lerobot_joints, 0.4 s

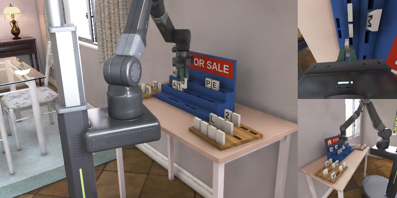R joints -45 44 88 0 48 -59, 457 311 934, 0 0 -100, 97 25 0, 11. Torso joints 512. Base. Camera -203 -1191 1391, 28 90 -33, 95 -31 -5
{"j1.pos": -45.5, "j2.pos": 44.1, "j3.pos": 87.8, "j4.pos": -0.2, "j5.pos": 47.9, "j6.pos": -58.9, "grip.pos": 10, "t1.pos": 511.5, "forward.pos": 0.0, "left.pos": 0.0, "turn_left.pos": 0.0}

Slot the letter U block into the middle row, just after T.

{"j1.pos": -44.9, "j2.pos": 45.7, "j3.pos": 86.3, "j4.pos": -0.2, "j5.pos": 47.9, "j6.pos": -59.5, "grip.pos": 0, "t1.pos": 511.5, "forward.pos": -0.1, "left.pos": -0.2, "turn_left.pos": 0.0}
